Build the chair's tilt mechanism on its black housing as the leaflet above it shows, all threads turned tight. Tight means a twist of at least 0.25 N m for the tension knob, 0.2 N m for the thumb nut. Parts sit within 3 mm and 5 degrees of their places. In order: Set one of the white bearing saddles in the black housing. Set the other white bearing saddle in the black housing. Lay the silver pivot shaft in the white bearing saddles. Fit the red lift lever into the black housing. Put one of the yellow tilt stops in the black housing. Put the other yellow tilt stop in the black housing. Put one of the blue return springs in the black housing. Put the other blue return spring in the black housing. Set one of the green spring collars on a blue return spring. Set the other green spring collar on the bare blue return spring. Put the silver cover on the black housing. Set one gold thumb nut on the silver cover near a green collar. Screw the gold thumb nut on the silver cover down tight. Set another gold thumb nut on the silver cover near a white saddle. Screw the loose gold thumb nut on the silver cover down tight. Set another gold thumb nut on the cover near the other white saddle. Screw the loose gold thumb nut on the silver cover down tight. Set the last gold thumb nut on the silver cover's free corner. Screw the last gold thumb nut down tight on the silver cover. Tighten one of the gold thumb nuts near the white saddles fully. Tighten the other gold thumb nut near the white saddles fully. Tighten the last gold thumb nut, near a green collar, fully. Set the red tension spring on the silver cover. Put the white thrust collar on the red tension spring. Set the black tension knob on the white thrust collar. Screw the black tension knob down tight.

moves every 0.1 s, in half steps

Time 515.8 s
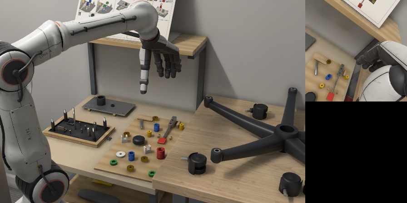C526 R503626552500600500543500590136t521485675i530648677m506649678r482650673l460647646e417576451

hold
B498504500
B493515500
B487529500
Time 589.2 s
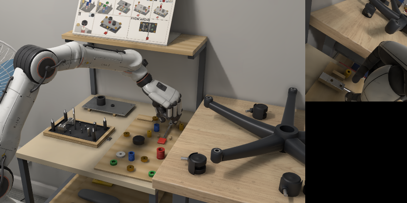C526 R518681582509599513595496469012t521542676i522589678m509562606r486557593l470555585e417592501

Rt500502500i499500500m499500500r500500501l501500500
Ri500498500m500500499r499500500l501500500
Rt501504499i501495499m500500497r500501497l501501497
R500500497t500500501i500501500m500500501r500500501l500500501
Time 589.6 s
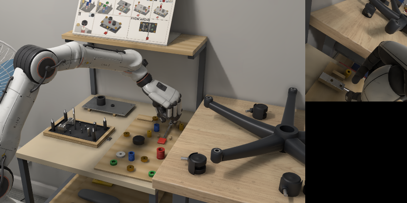C526 R518681582509599513595496469007t522545676i522585677m509562604r486557592l470556583e417592501

R500504497501504498500i499504501r500500502l500500501
R500512497501506498500t499498501r500500502
R498522499498508499500
R500528500497506500500
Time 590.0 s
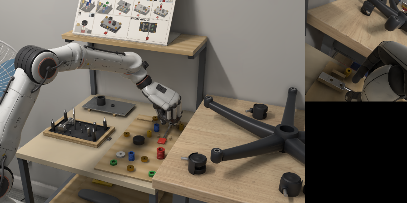C526 R518684582510599512594495465010t521544677i522589678m509562606r486557594l470556584e418594502

R499524502493502502500
R499518502492500503500
R499510502492500503500i501500500m499500500
R500504500493500502500
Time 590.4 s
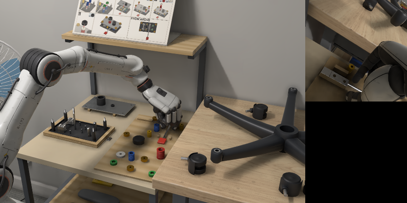C526 R518688582508599507593495465010t521544677i522589678m509562606r486557594l470556584e420597506

hold
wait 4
Rt500499500
Rt500499499
hold
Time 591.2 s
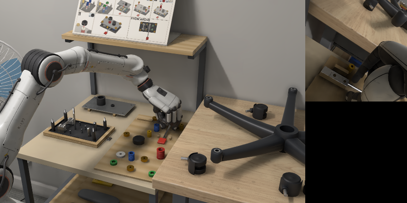C526 R518688582508600505593495465010t521544676i523589678m508562606r486557594l470556584e420597506

hold
R498498499
R498500499t500500501
Rm499500500
R498502499
Rt500501500i500499500
Rt500505500i501495500
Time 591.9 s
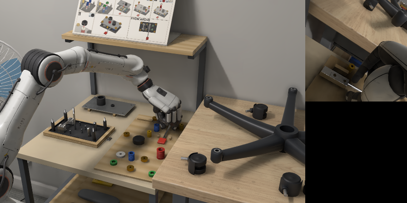C526 R518688582508600506593495465009t521544677i523588678m507562606r486557594l470556584e420597506

hold
R500502497t500505500i501495500
Rt500507500i501495500
Rt500507499i500495500
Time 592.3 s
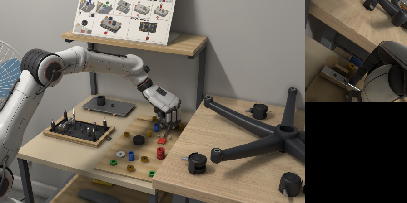C526 R518688583508600506593495465002t521548678i525582679m507562606r486557594l470556584e420597506

R500502497t500509499i500499500
R500500497t500508499
Ri499501500
Rt500502499i499498499
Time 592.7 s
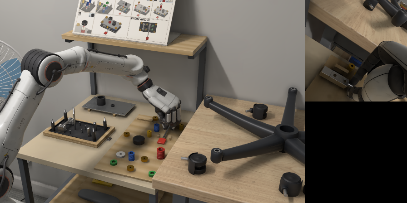C526 R518688582508600506593495465000t521554677i524581679m507562606r486557594l470556584e420597506

R501500498t501506498i501492498m501500498r500500498l501500499
Rt501511496i502487496m501499495r500500496l501500496
R498500499t502515495i502485495r500500496
R498500499i501487495m501500495r500500496l501501496
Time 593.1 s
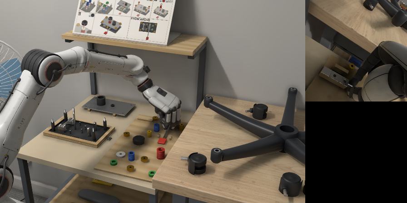C526 R518689582508600505593495465000t521555676i524579678m508561601r486557590l470556581e420597506

Ri501486495m501500495r500500496l501501496
Rt501515495m501500496r500500496
Rm500500496r500501496l500501497
R498502499m500500496r500501496l500501497
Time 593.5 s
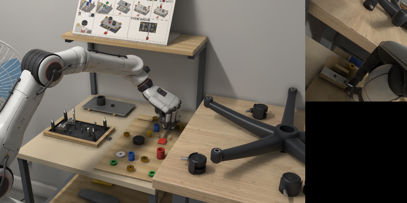C526 R518689582508600506593495465000t521555676i523579678m509562595r486558585l470557576e420597506

Rt502514495m500500496r499501496l500501497
R498500499m500500496r499501497l500501497
hold
Rm500501497r500502498l500501498
hold
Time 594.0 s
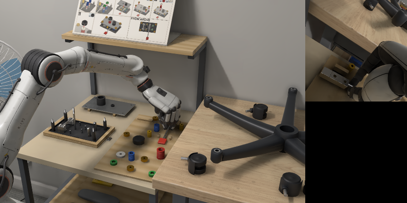C526 R518689582508600505593495465000t521555676i523579678m509563590r486559580l469559572e420597506

Rm500502498r500502499
hold
R498498499
R498490499
R500478497
R498468496507500498500
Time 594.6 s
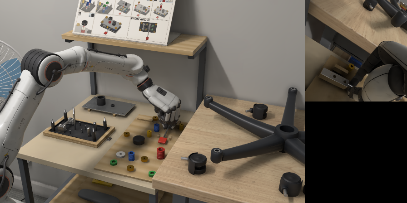C526 R518687582508600505593495465000t520555676i523579678m509564589r486560580l469559572e420597506

R494466495515500495500
R465464491510502495500
R428462488497502500500
R401464488490502505500
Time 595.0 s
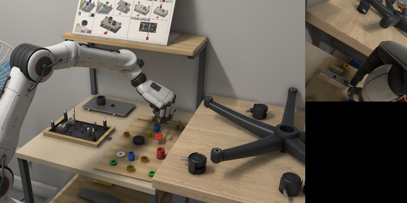C526 R511680581510599511593495463000t520555676i523579678m509564589r486560580l469559572e414590500

R391472485488502505500
R387478483488502505500
R387480483493504505500
R387480483496504505500
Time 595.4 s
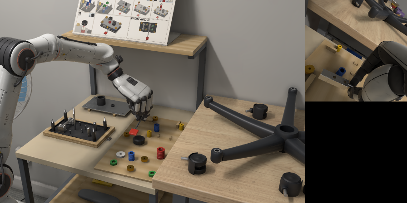C526 R487675577508600504592494462000t520555676i523579678m509564589r486560580l469559572e403584494

R385478482496504505500
R387480481495504503500
R387480481495504503500
R385480482495504506500
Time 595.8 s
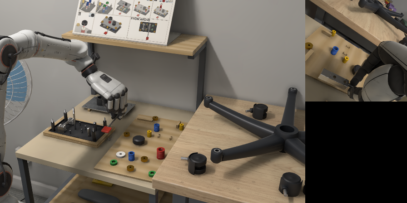C526 R463671573508600502591494459000t520555676i523579678m509564589r486560580l469559572e394580487

R388482482
R388490482496502505500
R388500482496504505500
R401522482
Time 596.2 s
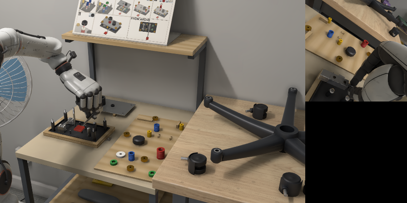C526 R438669570506600500590494457000t520555676i523579678m509564589r486560580l469559572e387578481

R424544487496502505500
R457550492
R483542495
R497524497
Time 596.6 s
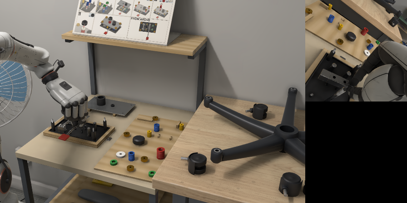C526 R427679568505600498590495456000t520555676i523579678m509564589r486560580l469559572e386578482

hold
R498498499
hold
hold
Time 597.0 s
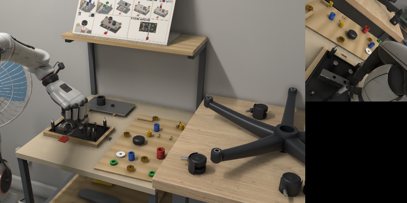C526 R427680568504600498590495456000t520555676i523579678m509564589r486560580l469559572e386578483

R500498500501502496500
R498498499501504490500
R496500499501506487500
R496502499501508487500
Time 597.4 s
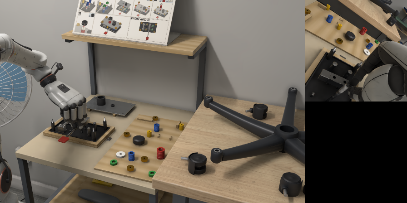C526 R427681568510599499588490454000t520555676i523579678m509564589r486560580l469559572e385578484

R497502500501506490500
hold
hold
hold
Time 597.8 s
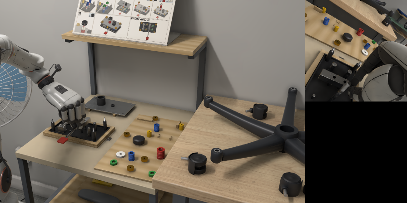C526 R427681568515599499586486451000t520555676i523579678m509564589r486560580l469559572e385579486

hold
hold
R503500497497498500500
R503502497
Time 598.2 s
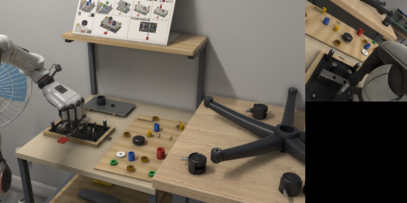C526 R427681568515599498587486452000t520555676i523579678m509564589r486560580l469559572e385579486

R503506497
R500508497
R500508497
R501506498
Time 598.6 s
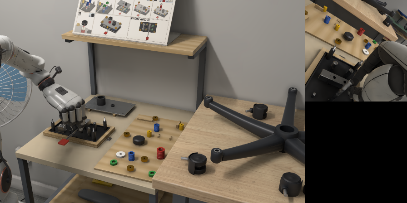C526 R427683568515599497587486452000t520555676i523579678m509564589r486560580l469559572e385579487

R501508498
R500508497
R500508497
R501506498
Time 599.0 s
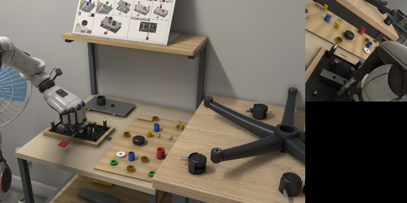C526 R427685568515599497587486452000t520555676i523579678m509564589r486560580l469559572e385580488

R501508498
R500506497
R500502497
hold
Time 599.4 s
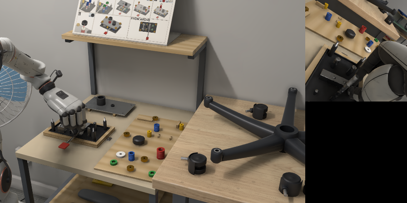C526 R427687568515599497587486452000t520555676i523579678m509564589r486560580l469559572e385580489

hold
Rt502509498i501490497
Rt500502499i500498499
Rt500499500i500501500
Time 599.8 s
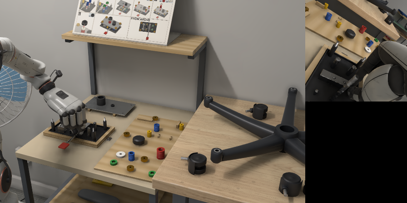C526 R427687568515599498587486452000t520554676i523579678m509564589r486560580l469559572e385580489

Rt500499500i500502500
Rt500499500i500502500
R501500498t501498500i500502500
Rt501493500i499506500m500500503r500499502l500499502
Rt501490500i498508500m500495506r500498506l501497507
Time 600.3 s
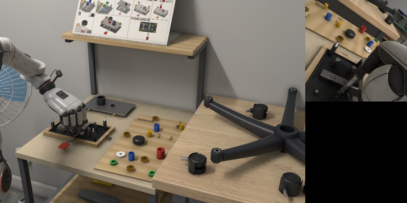C526 R427687568515599498587486452003t520550676i523584678m509564591r486560581l469558573e385580489

Rt501490500m500499507r500498505l500498505
Rt501491501m500497507r500498509l501497505
Rt501493501m499501510l501499506
Rt501494501r500500506
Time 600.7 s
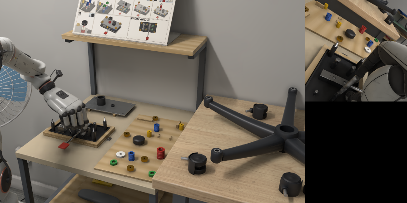C526 R427687568515599498587486452010t521544676i522590678m509561602r486557591l470555582e385580489

Rr500500503l500501504
Rm500501502l500500502
hold
Ri501500500r499500501
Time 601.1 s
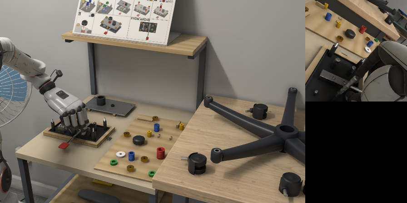C526 R427687568514599498587486452011t522543676i522590678m509562605r486557593l470555584e385580489

Rt500495502m499500501
R498496499t500490502i500505500
R498480499t500487502i499506500l501500500
R500464500t500489501i499503500
